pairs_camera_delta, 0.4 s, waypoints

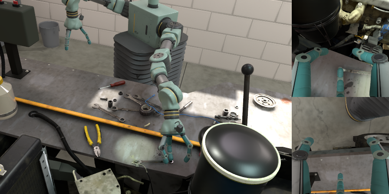R -404 -312 1486, -9 79 60, 65 50 -57, 142, tips 0 -82 147, 71 41 147, -71 41 147. L 106 232 980, 5 99 -9, -76 -2 -65, 70, tips 0 43 145, 37 -22 146, -37 -21 145. Camera 796, 9 -80 -60

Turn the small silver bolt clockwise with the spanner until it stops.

R: position x=+0 y=+0 z=+0 rotation rx=+0.0 ry=+0.1 rz=-0.1 | L: position x=+0 y=+3 z=-1 rotation rx=+0.1 ry=+0.0 rz=+0.1 grip=-1 thumb thumb_x=+0 thumb_y=-1 thumb_z=+0 index index_x=+0 index_y=+0 index_z=+0 middle middle_x=+0 middle_y=+0 middle_z=+0
